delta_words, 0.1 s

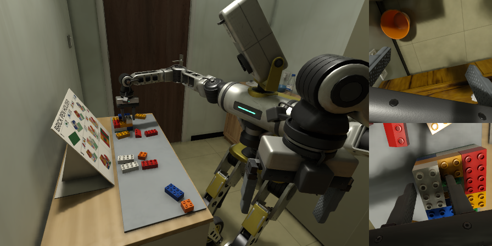R -277 461 975, 0 100 0, -92 0 -39, 43. L 177 256 228, 0 100 0, 100 0 -10, 110. Base. Camera 1331, 3 43 90, 100 -6 0

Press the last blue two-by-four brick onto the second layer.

R right 1 up 16 near 2 tipaway 0 open 2 L right 0 B500500500
